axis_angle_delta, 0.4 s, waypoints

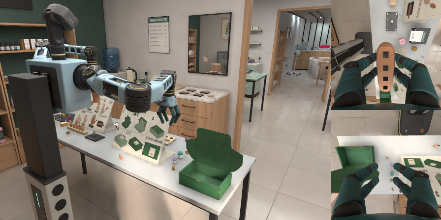R 340 -429 1115, 0 0 -100, 0 100 0, 31, tips 19 -24 131, 19 24 131, -19 24 131, -19 -24 131. L 371 185 1220, 0 0 -100, 100 1 0, 27, tips 19 21 130, 19 -22 131, -19 -22 131, -19 21 131. Base. Camera -535 -1060 1515, 76 57 -30, 59 -80 -1

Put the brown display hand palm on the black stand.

right position: 0.0 0.0 0.0; rotation: 0.87 -0.47 0.14 0.1; gripper: 3.2; thumb: 0.0 0.0 0.0; index: 0.0 0.0 -0.1; middle: 0.0 0.0 -0.1; ring: 0.0 0.0 -0.1
left position: 0.0 0.0 0.0; gripper: 1.2; thumb: 0.0 -2.8 -1.3; index: 0.0 4.5 -3.2; middle: 0.0 4.5 -3.1; ring: 0.0 -4.3 -2.8
base: 1.9 8.2 0.0
